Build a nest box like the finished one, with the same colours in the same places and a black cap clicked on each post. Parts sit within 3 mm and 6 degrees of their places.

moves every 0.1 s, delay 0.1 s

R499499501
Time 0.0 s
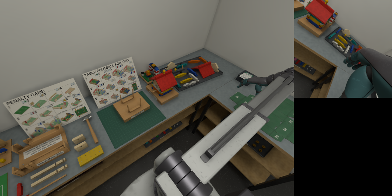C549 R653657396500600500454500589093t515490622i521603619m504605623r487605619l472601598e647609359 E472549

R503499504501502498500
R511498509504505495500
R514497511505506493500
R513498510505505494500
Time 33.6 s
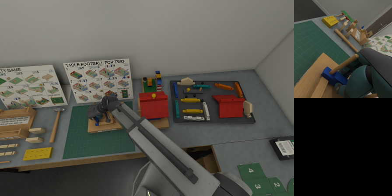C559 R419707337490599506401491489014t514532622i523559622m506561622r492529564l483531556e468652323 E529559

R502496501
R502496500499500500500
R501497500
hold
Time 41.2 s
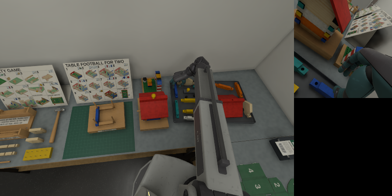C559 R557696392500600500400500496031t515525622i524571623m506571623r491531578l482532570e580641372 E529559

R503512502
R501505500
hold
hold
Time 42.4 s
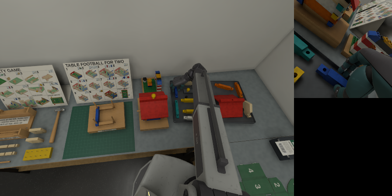C559 R558712394500600500400500497024t515529622i524568623m506567623r491531578l482532570e581654375 E529559

Rt500503500i500497500m500496500
Rt500503499i499500500m500498499
Rt502512496i499497500m500495498r500499497l501500498
Rt502519492i498492498m499491496r501499496l502499496
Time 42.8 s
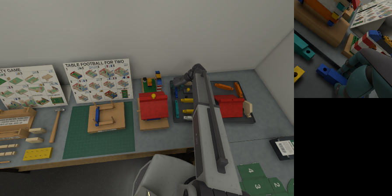C559 R558712394500600500400500497016t515532622i524563623m506562623r491531578l482532570e581654375 E529559

R501499500t502520492i499490498m499490496
R501497500t502520492i499489497m499488495r500499496l502499496
R501494500t502519493r500499496l501499496
R501492500i498489497r500499496l501499496
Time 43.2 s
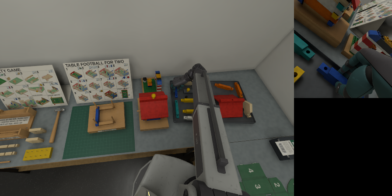C559 R558712394500600500400500497013t515534621i524562623m506562623r492530574l483531566e581654375 E529559

Rr500499496l501500496
R501498500t502520492i498490498r500499496l501500496
Rr500499496
Rr500499496l500500497
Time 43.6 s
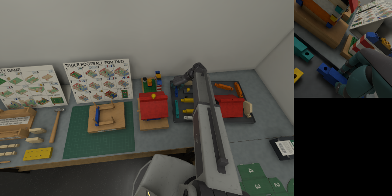C559 R558710394500600500400500497013t515534621i523562623m506561623r492529570l483530561e581652375 E529559

Rt502519493i499491498m500490496r500500496
Rt502518493i499492498r500500496
Rt502517493m500491496l500501499
R501500499t502516494i499493498r500500497
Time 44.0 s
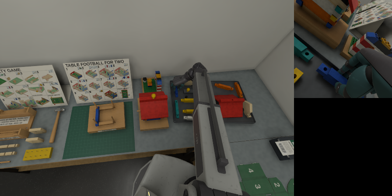C559 R558710394500600500400500497013t515533622i524561623m507561623r492528566l483530557e581652375 E529559

hold
Rt501515494
Ri499494499m499492497
Rt501515495
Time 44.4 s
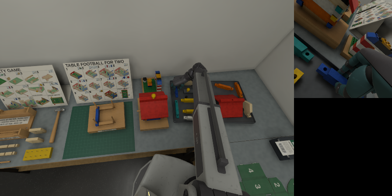C559 R558710394500600500400500497013t515533622i524561623m507561623r492528564l483531556e581652375 E529559

R500496500
R500491500
R497482499
R493471498
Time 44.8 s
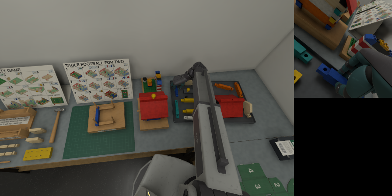C559 R558707394500600500400500497013t515533622i524561623m507561623r492528564l483531556e581651375 E529559

R486463497
R480457496501500501500t502515495
R476456493
R474457490501499502500
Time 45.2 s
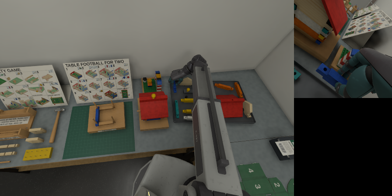C559 R550690393500600501400500497013t515533622i524561623m507561623r492528564l483531556e576637373 E529559

R471460489501498502500t502514495i499495499
R469462487502499502500
R467464484503499503500
R466466482503499504500
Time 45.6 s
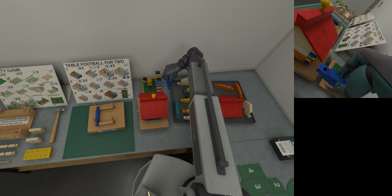C559 R537672387498600504400498495013t515533622i523561623m507561623r492528564l483531556e565622367 E529559

R465470480503499504500
R464473477503498504500
R463476475503498503500
R462480474502499503500
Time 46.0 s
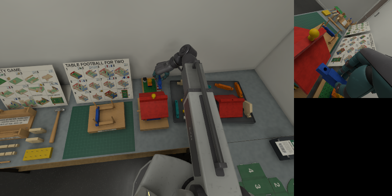C559 R520659378493599509400493493013t515533622i523561623m507561623r492528564l483531556e553612356 E529559

R461483473502499502500
R460488472501498502500
R459492472499498501500
R459496472498498500500
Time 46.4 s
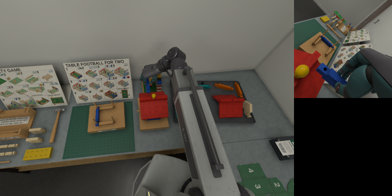C559 R500657370491599511401491491013t515533622i523561623m507561623r492528564l483531556e537611348 E529559

R458501472498498499500
R458505472497498498500
R458508474496499498500
R458512476496499498500
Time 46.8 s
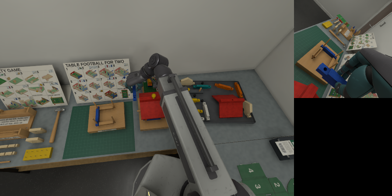C559 R480658358494600507401495489013t515533622i523561623m507561623r492528564l483531556e521610338 E529559

R458516478496498498500
R458519480497498498500
R460522483498499499500
R462525486499499500500
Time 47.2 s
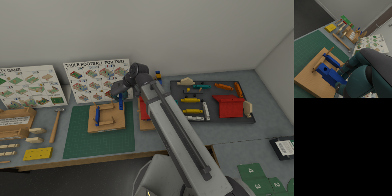C559 R461666348498600502401498487013t515533622i523561623m507561623r492528564l483531556e503615332 E529559

R467527491
R476526495
R486521498
R494515500
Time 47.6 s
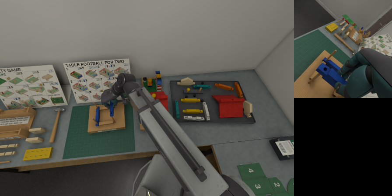C559 R448677344498600501401498486013t515533622i523561623m507561623r492528564l483531556e491624330 E529559

R499508501
R501503501
hold
hold
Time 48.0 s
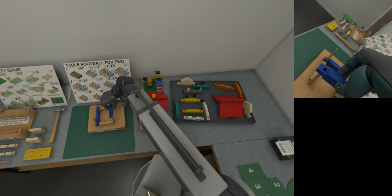C559 R447681344498600502401498486013t515533622i523561623m507561623r492528564l483531556e489628330 E529559

hold
hold
R502499501
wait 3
R501500500501499500500
R501499500503499500500
R501499500504499501500
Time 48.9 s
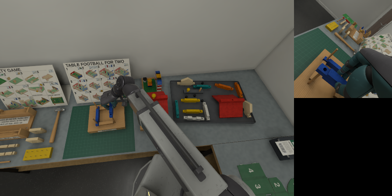C559 R447681344498600502401498485013t515533622i523561623m507561623r492528564l483531556e489628330 E529559

R501499500504500501500
R501501500
R501503500
R501506501
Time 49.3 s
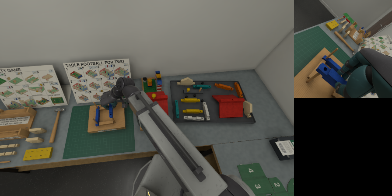C559 R447681344497600507401498485013t515533622i523561623m507561623r492528564l483531556e489628328 E529559

R501508501
R501506500
hold
hold
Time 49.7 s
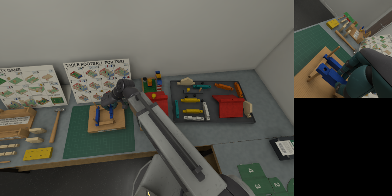C559 R446684344497600507401498485013t515533622i523561623m507561623r492528564l483531556e489631328 E529559

hold
R502508500i500496499
R502518500
R502521501
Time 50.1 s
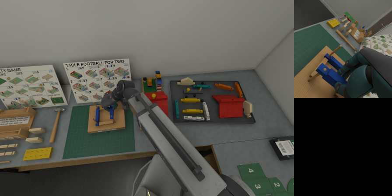C559 R447687344497600507401498485013t515533622i524561623m507561623r492528564l483531556e489632328 E529559

R502521501
R502521500
R502521500
R502521500
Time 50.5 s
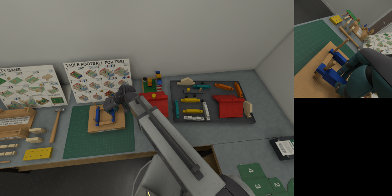C559 R447697344497600507401498485013t515533622i524562623m507561623r492528564l483531556e489640328 E529559

R502520501
R503515501
R503510500
hold
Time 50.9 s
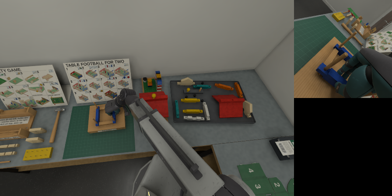C559 R447704344497600507401498485013t515534622i524562623m507562623r492528564l483531556e489647328 E529559

R502501501
hold
hold
R502501500
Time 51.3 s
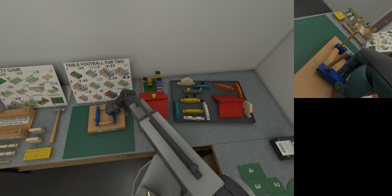C559 R447705344497600507401498485013t515534622i524562623m507562623r492528564l483531556e489648328 E529559

R503503500
R503503500
R502502500t501510496i499496499m499493497
Rt500503499i500498500m500497499
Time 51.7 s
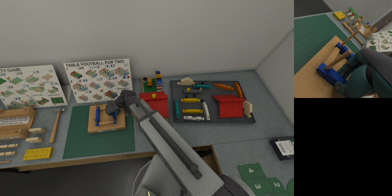C559 R447706344497600507401498485013t515534622i524562623m507562623r492528564l483531556e489649328 E529559

Rt500499500i500501500m500501500r500501500
Rr500500501
Rt500499500r500499500
Rt500499500i500501500m500500499r500500499
Rt500497500i500503500m500502499r500500499
Rt500495500i500508500m500505499r500500503l500499504
Ri500504500r499501506l500500504
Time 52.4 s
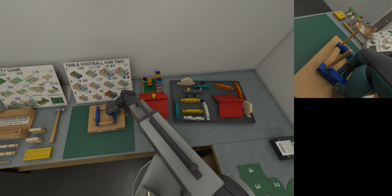C559 R447707344497600507401498485018t515532622i524565623m507565623r492528564l483531557e489649328 E529559

Ri500501499m500502500l500501507
Rr499502508l500500505
Rl500501508
Rr500502506
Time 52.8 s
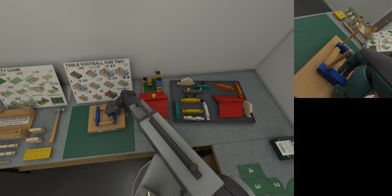C559 R447707344497600507401498485026t515528622i524569623m507569622r492529571l482531563e489649328 E529559

Rr500501503l500501502
Rr500501502l500501502
R501498501t500496500i499503500m500503500l500501503
R502494501
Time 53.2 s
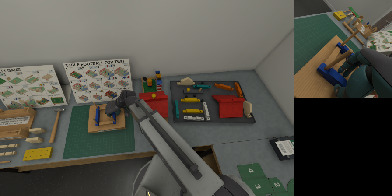C559 R447707344497600507401498485026t515528622i524568622m507568623r492531577l482532567e489649328 E529559

R502487500
R501475500l500500501
R501463500
R501456500
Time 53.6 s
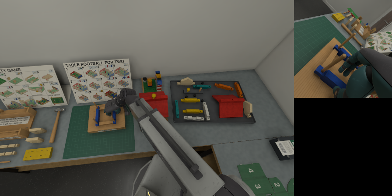C559 R447700344497600507401498485032t515524622i523571623m507571623r491532578l482533570e489644328 E529559

R502453501
R506459504500502500500
R511467508500505500500
R522475516499510500500
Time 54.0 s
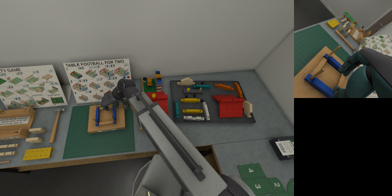C559 R448681344497600508401498486033t515524622i523571623m507571623r491532578l482532570e490628327 E529559

R533481523499515500500
R542487525499517500500
R546493525500517500500
R548497525500516500500
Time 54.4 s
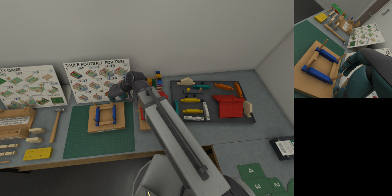C559 R461673353498600506400498506033t515524622i523571623m507571623r491532578l482532570e502621330 E529559

R549499524500515500500
R549501523500515499500
R550502521499515499500
R550503520499514500500
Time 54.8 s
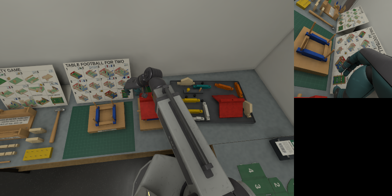C559 R482672363500600506405498530033t515524622i523571623m507571623r491532578l482532570e518621332 E529559

R550504520500513499500
R551505519500513499500
R551506519500514499500
R551507518500514499500
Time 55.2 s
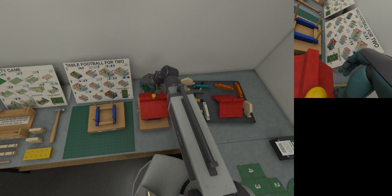C559 R504673372501600505413498549033t515524622i523571623m507571623r491532578l482532570e534622334 E529559

R552507517500513500500
R552507517500513500500
R551507516500513499500
R551508515500513499500
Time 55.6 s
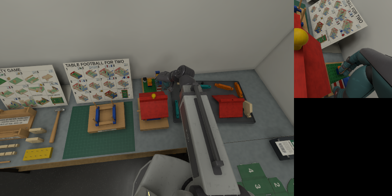C559 R526676379501600504425498566033t515524622i523571623m507571623r491532578l482532570e549624337 E529559

R552508515500513500500
R552508515499513500500
R552509515499513499500
R552510515500513499500
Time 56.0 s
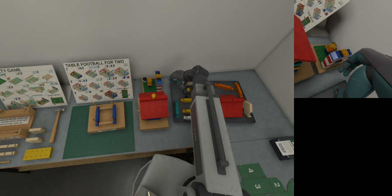C559 R550675381501600503439499579033t515524622i523571623m507571623r491532578l482532570e567622335 E529559

R552509514500513500500
R552509513500512500500
R552509513500512499500
R552510513500513500500
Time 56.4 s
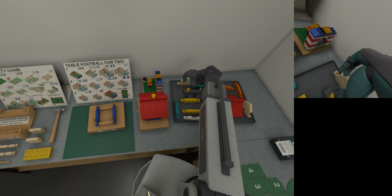C559 R573679387501600502455499589033t515524622i523571623m507571623r491532578l482532570e582626339 E529559

R551510513500513500500
R552510513500513499500
R552510513500514499500
R552510513500514500500
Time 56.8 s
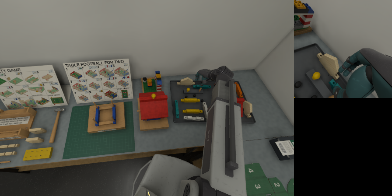C559 R595683393501600501473499596033t515524622i523571623m507571623r491532578l482532570e597629343 E529559

R551511512500513500500
R551512512500514500500
R551512512499514500500
R551513512499514500500
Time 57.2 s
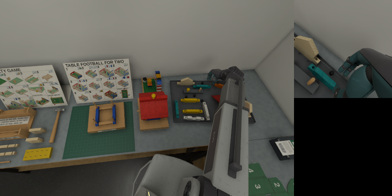C559 R618688398501600501494499600033t515524622i523571623m507571623r491532578l482532570e612634348 E529559

R551514513500515500500
R549515513500516500500
R545517512500516499500
R536519510500513499500
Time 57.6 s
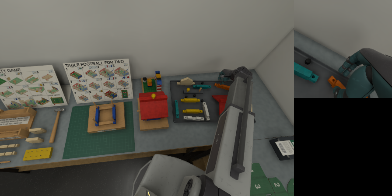C559 R640694403499600500517501599033t515524622i523571623m507571623r491532578l482532570e627639355 E529559

R526519508501510500500
R514516505
R506511502500502499500
R502506500
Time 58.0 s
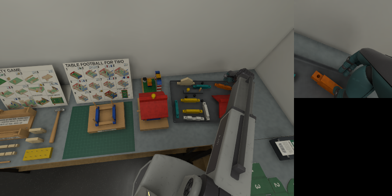C559 R652702407499600500531500595033t515524622i523571623m507571623r491532578l482532570e634646359 E529559

hold
hold
hold
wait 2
R499500500
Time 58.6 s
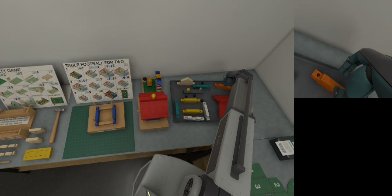C559 R652703407500600500532500595033t515524622i523571623m507571623r491532578l482532570e634647359 E529559

hold
hold
hold
R500505499
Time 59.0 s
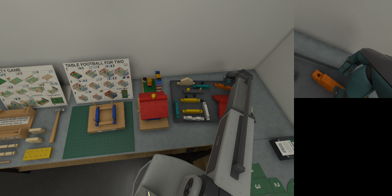C559 R652703407500600500532500595033t515524622i523571623m507571623r491532578l482532570e633647359 E529559

R499511499
R500515499500501500500
R500517499t500501500i500501500m500499500
R500515500t500505500i500498500m500495500
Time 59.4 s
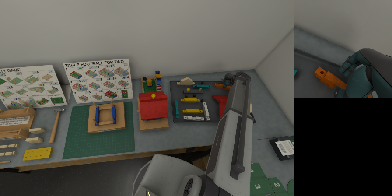C559 R651708406500600500533500594033t515524622i523571623m507571623r491532578l482532570e633651359 E529559

R501511500t500508500i500494500m500492500
R501505500t500511500i500491500m500490500
Rt500503500i500491500m500496500
R500500500t500503500i500497500m500496500
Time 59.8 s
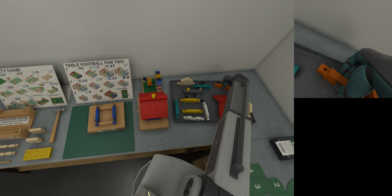C559 R651712406500600500533500594017t515532622i523565623m507563623r491532578l482532570e633655359 E529559

Rt500498500i500497500m499500500
Rt501507498i500499500m499496499r500499498
Rt502515494i499494498m499493497r500499496l501499497
R501499500t503522491i499492497m500490495l501499496
